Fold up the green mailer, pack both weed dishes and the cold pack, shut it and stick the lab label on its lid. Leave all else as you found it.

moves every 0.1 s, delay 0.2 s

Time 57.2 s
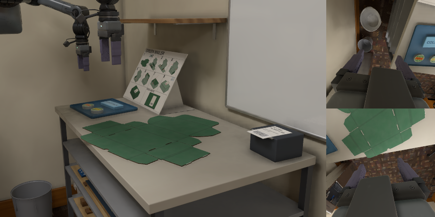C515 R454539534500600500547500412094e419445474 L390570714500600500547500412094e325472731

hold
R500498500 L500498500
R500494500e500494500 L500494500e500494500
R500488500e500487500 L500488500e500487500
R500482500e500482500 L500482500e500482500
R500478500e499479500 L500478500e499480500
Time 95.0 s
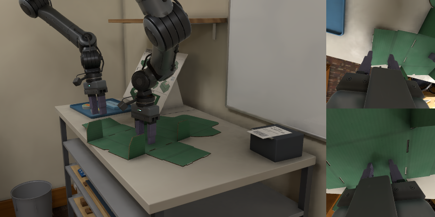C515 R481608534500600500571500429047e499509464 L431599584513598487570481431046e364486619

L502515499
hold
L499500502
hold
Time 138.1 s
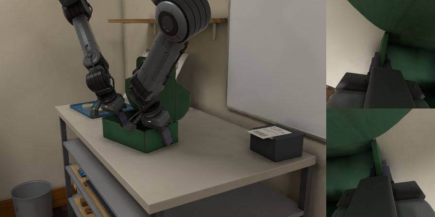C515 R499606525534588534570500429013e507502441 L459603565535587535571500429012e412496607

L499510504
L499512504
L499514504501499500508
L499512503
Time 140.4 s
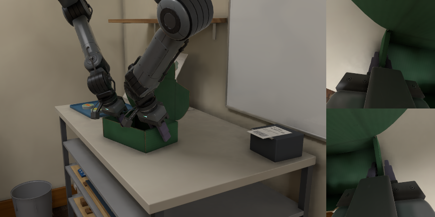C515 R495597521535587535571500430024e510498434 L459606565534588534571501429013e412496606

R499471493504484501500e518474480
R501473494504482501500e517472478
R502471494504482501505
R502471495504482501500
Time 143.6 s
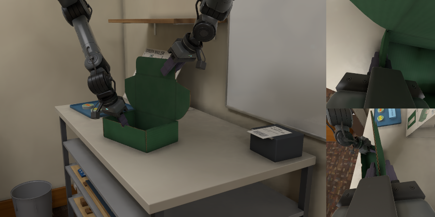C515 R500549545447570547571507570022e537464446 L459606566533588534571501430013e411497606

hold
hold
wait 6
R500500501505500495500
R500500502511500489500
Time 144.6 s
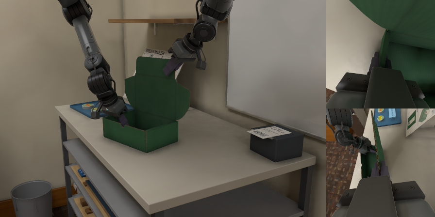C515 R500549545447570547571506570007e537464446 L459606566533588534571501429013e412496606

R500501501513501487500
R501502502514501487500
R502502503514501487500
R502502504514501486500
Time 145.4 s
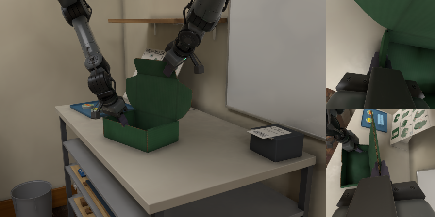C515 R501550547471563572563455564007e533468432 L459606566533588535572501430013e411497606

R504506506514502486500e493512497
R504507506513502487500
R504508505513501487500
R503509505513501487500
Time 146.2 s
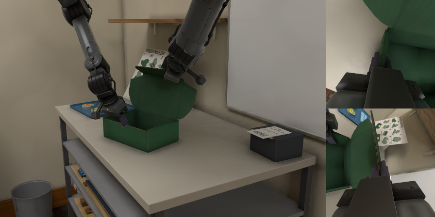C515 R505553551492535593535413535007e525480430 L459606566533588535572501430013e411497606

R503512504512502488500
R502512504511502489500
R500509502506502494500
R498507500501501499520
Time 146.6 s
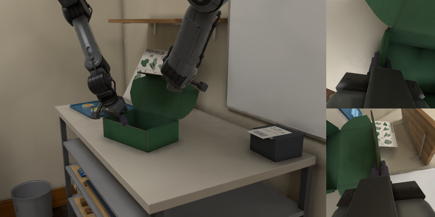C515 R508556553498516599517403517007e520489434 L459606566533588535571501430013e411497606

hold
hold
hold
hold
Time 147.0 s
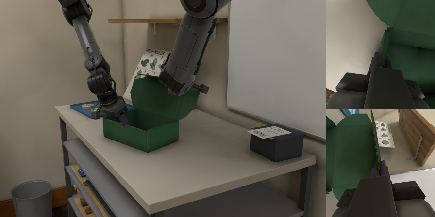C515 R507557553498515599515402515019e519490435 L459606566533587535571501430013e411497606

hold
hold
hold
R497499496494500505500
R495495493489500510503
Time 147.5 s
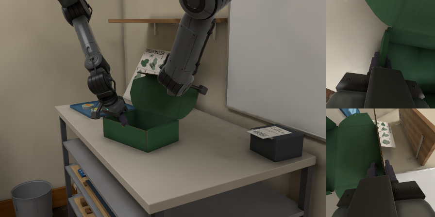C515 R507557553499515599516402515027e519490435 L459606566533587535571501430013e411497606

R495492491488499511500e514478489
R494492491488499511505e514478491
R494492491488499512500
R493492491488499512507 L499504499502500499511
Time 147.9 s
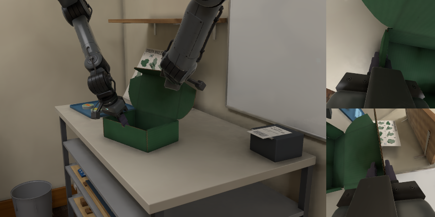C515 R505555550495529596529409529027e523484431 L459606566533588535571501430013e411497606

R494491491488499512500
R494490488488499511507 L498501498
R499483476489499510500 L492485491
R503476463490500509503 L485466483
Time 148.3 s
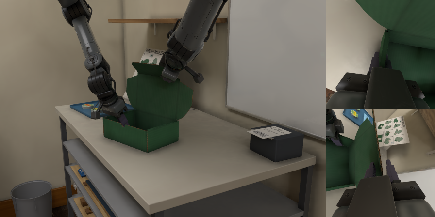C515 R502551547488544589544422545040e527475427 L459606566533588535571501430013e411497606

R502480459492503507500 L483456479
R498490462493507505500 L482456482500501499500
R491502464493512502500 L479463493500504500500
R488510466493516500500 L478472505500508502507
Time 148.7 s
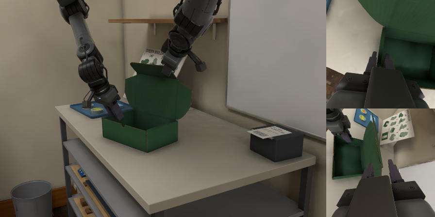C515 R503543531485554583554435553044e527462415 L453592559534587536571501430024e408495610

R486513467494517499500 L477483517500513503500
R487513468494517498500 L478491526500515503503e529454524
R491511473495514499500 L484496527500513503500e529458517
R493508480496510499500 L489500523500509503500e499476515
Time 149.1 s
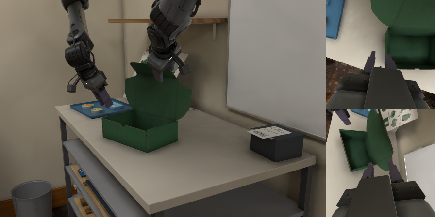C515 R496547514506563577567440544044e520460404 L442581565537588530558503418034e412480621

R493507483496509499500 L490501519500507502500e464494517
R492508483497509500500 L490500521500508502505e457496516
R490510477496512499500e494514501 L493500524500512502500e466488515
R489511470494516498500 L498501526500516502504e471482514
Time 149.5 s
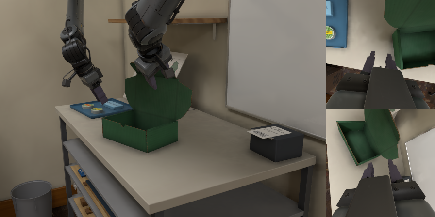C515 R493550507516567572572442537044e517462402 L438581573537589526548505412039e408474627

R486513467493517499500 L496503532500517504500e463480514
R486514466493518499500 L496504538500518504504e456480512
R487514466493518498500 L497504541500518504500e454482508
R487513467494517498500e469532498 L496504541500518504505e458485504
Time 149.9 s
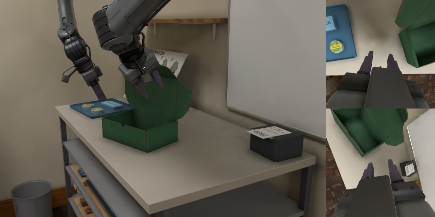C515 R488555494532573560579444525044e513471403 L436581586538591517526507404047e393467633

R492509478496512499500e476520495 L496504540500517504500e464488501
L497504540500517504504e470492499
R502500500 L498504542500518504500e476494498
L497504542500518504504e483498497
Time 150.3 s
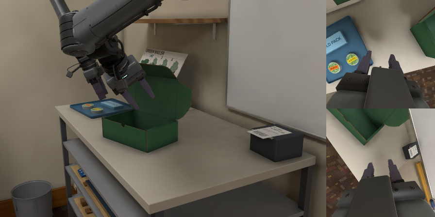C515 R483560482544577547582445513044e503482402 L435583604536593507498508400056e375460636

L496504540500518504500
L496504540500518504505
L498503541500517503500
L497504541500517504504
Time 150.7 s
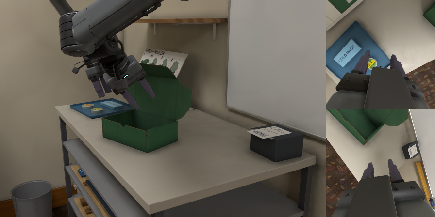C515 R484559482544576547582444513044e502483402 L434585622531595497470507405065e367458635

L497505540500518504500
L498505541500518504505
L497505541501518504500
L497504541501518504504
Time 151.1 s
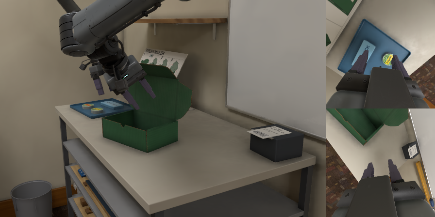C515 R484559482545576547582444513044e502483402 L432587642522597489443504418074e376457636

L496504541500517504500
L497503539500516504500
L498502525501511503500e520511496
L500501509
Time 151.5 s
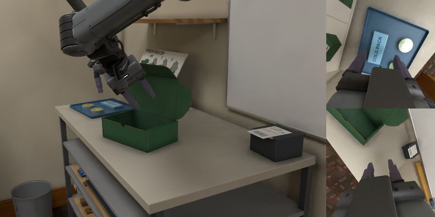C515 R484559483545576547582444513044e502483402 L431589658515598484425501434078e385460636

hold
hold
hold
hold
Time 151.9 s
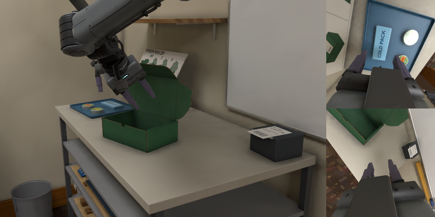C515 R484559482544576547582444513044e502483402 L431589662512598484421500439078e390462635

L502514497500499500497
L505528493500499500496
R500500499 L506535489
L505532491
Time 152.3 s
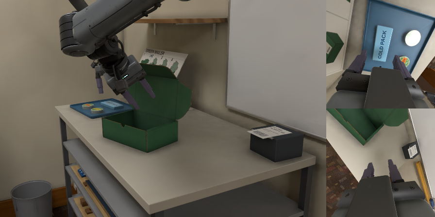C515 R484559483544576547582444513044e502483402 L432593662512598484421500438078e391464634

L503525495
L503517497500499500500
L502508499
hold
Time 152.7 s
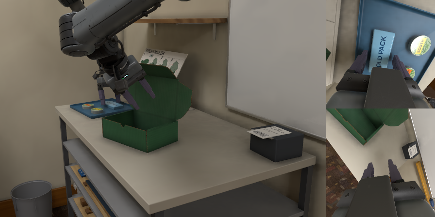C515 R484559482545576547582444513044e502483402 L434606658512598484422499438074e400478626

hold
hold
hold
L500500500500500500496
hold
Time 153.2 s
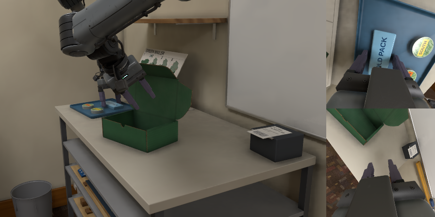C515 R484559482545576547582444513044e502483402 L434607658512598484422500437074e400479626

hold
hold
L500500500500500500496
hold
L500500500500500500496
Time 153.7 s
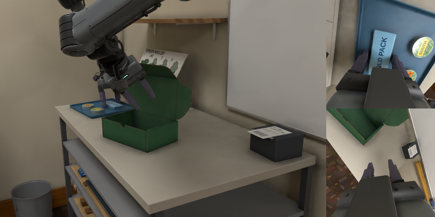C515 R484559483545576547582444513044e502483402 L434607658512598484422500437066e400479626

hold
L500500500500500500496
hold
L500500500500500500496
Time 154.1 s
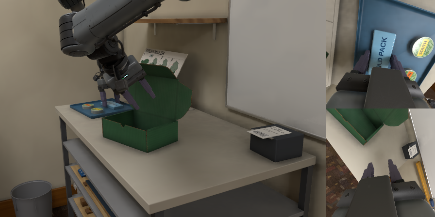C515 R484559483545576547582444513044e502483402 L434607658512598484422500437058e400479626

hold
L500500500500500500496
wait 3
L497479502
L495459501
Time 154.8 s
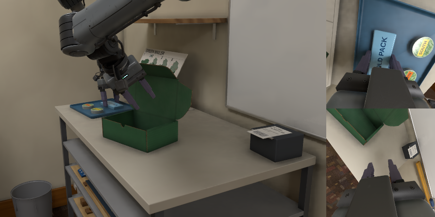C515 R484559483545576547582444513044e502483402 L434607658512598484422500437056e400479626

L495454493e466454525
L498464473e467463516
L502479457499499500500e473477508
L503489452499498500500e480488503
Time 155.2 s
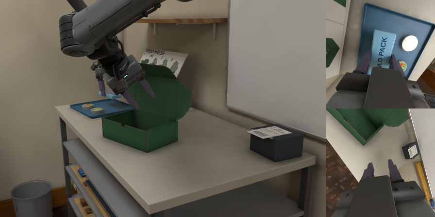C515 R484560483544576547582444513044e502483402 L432592656512598485422500437056e390465634

L504494450e486494501
L504495450500498500500e490497500
L504496450e493499500
L504496450e495502499
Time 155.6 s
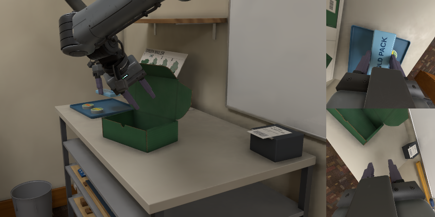C515 R484559482544576547582444513044e502483402 L433587634512598485423500436056e380458637

L504495450499499500500e498503499
L504495450499498500500e502504499
L504495450500498500500e505505499
L503495449
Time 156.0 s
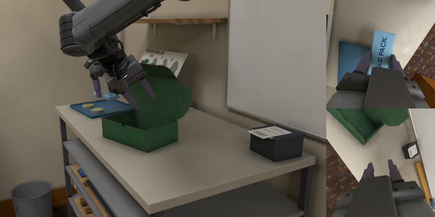C515 R484559482545576547582444513044e502483402 L435585612513598485425500434056e378459636

L503495449499499500500
L504495450499498500500
L506496451
L509496451500499500500e525516493
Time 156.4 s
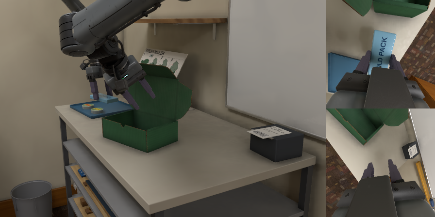C515 R484559482545576547582444513044e502483402 L436582590513598485427499432056e382462635

L517497454500499500500e533517491
L524499457500498500500e538520487
L531500461e541520484
L535501464500499500500e543518481
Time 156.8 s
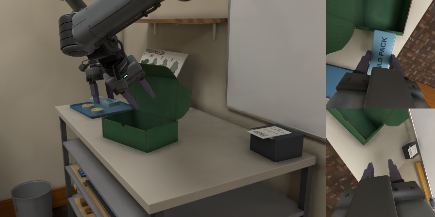C515 R484560483545576547582444513044e502483402 L443581567513598486428500430056e396472630

L537501465500499500500e542516478
L536501465500498500500e540515475
L536501466e539514473
L534501468500499499500e535512472
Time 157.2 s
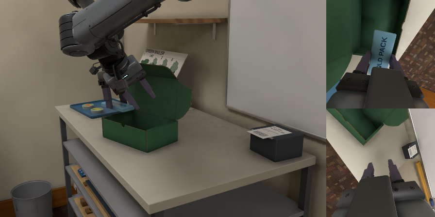C515 R484559483545576547582444513044e502483402 L456582553514598486430500429056e410478623

L521500480
L507500494
hold
hold
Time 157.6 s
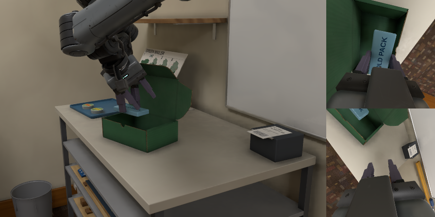C515 R484559482545576547582444513044e502483402 L468582542514598486431500428056e424483613

L503522497
L506544494
L507552492e506522474
L507548494e507519473
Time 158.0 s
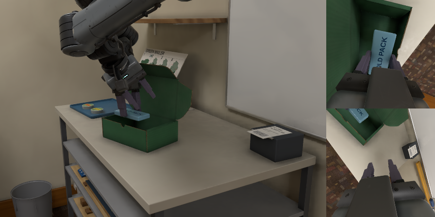C515 R484560483545576547582444513044e502483402 L469592541514598486431500428056e424487608

L505532497
L502515499
L501507500
L501506500500499500510
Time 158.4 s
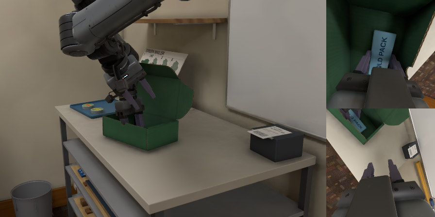C515 R484559482545576547582444513044e502483402 L471606539514598486431500428056e426493600

hold
L500504500
hold
hold
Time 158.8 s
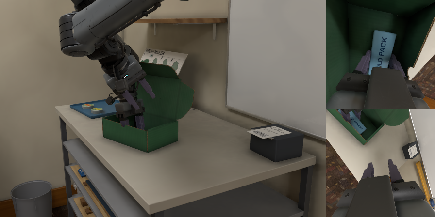C515 R484560483545576547582444513044e502483402 L471607539514598486431500428056e426493599

hold
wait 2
L498479501
L496457503500499500500e498483524
L499448504500494499500e497481525
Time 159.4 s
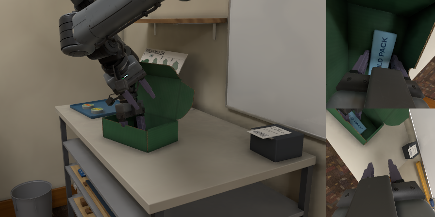C515 R484559482545576547582444513044e502483402 L471607539514598486431500427066e426493601

L498451503500489499500e493485521
L488462510500486498500
L476476521500485498503
L466488529500485498500
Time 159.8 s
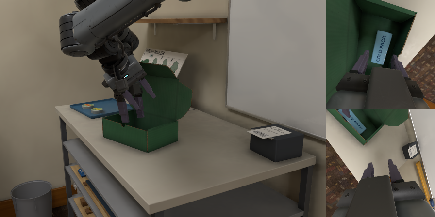C515 R484559483545576547582444513044e502483402 L470588540517598487438500422066e424487609

L463495533500485497500e453489528
L461498534499485497500e450486526
L461498535499486498500e448484523
L461499535500487498500e447483518
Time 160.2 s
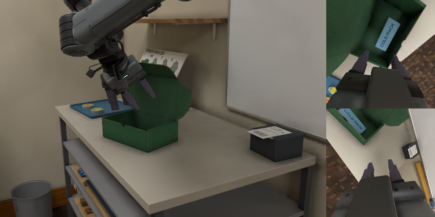C515 R484559482544576547582444513044e502483402 L457581551523597492457503410069e407483621

L464500537500487498503e449480514
L468502541500486498500e452479511
L473503543500485497500e456480507
L477505545500485497500e461481504
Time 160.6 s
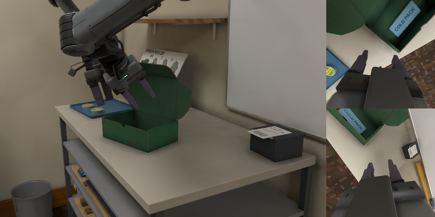C515 R484559482544576547582445513044e502483402 L439581570527596497479503402072e380473631

L480506547500486498503e467482502
L482507548500486498500e472483501
L482507548499486497500e475484500
L481507548500487497500
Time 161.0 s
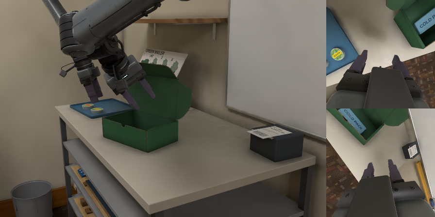C515 R484559483544576547582444513044e502483402 L429583590531595503501503400075e365465632

L482506548500487498503
L482506548500486498500
L482507548500486498500
L481507547500486498500
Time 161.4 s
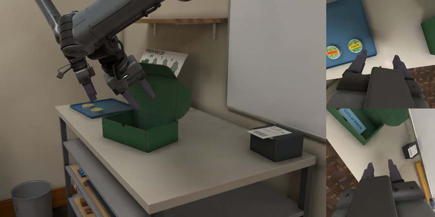C515 R484559482544576547582444513044e502483402 L422585609533594509519502402078e358461631

L483506545500487498500
L489504527500492499500
L496501509
hold
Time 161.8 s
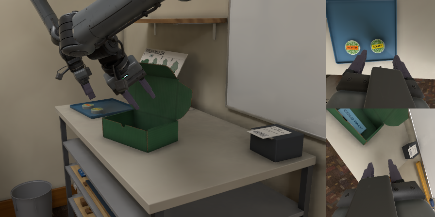C515 R484559483544576547582444513044e502483402 L415588629533593515540501408078e353458630

hold
L506514501500499500500e513510502
L512528501500498500497e525522502
L516534501500498499500e528527500
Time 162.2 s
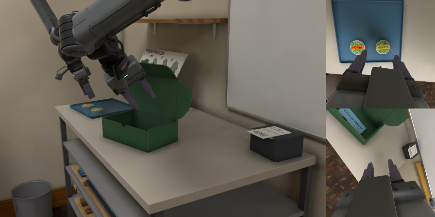C515 R484559483545576547582444513044e502483402 L414589632533593516542501409078e353458630

L512532501500498500500
L508524502
L505516502
L503508502
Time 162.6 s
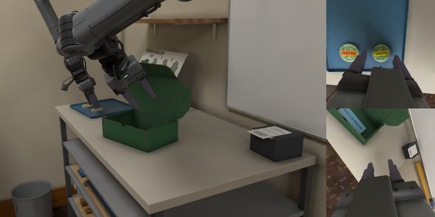C515 R484559482545576547582444513044e502483402 L419602632533593517545501410075e364468630

L501502501
hold
L499499500500500500497
L500500500
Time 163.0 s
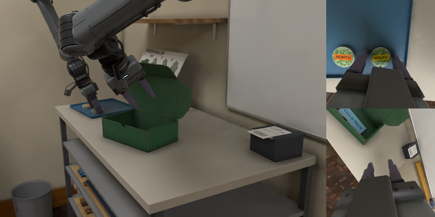C515 R484559482545576547582444513044e502483402 L421606633533593517545501411075e367472629

hold
hold
hold
L500500500500500500497
hold
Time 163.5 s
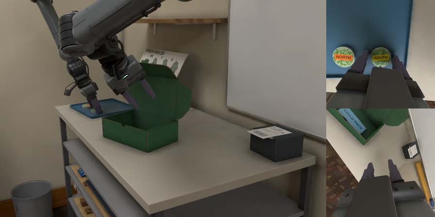C515 R484559483545576547582444513044e502483402 L421606633533593517545501411072e367472629

L500500500500500500497
hold
L500500500500500500497
hold
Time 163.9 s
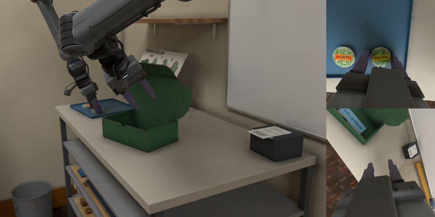C515 R484559483545576547582444513044e502483402 L421606633533593517545501411066e367472629

L500500500500500500497
hold
L500500500500500500497
hold
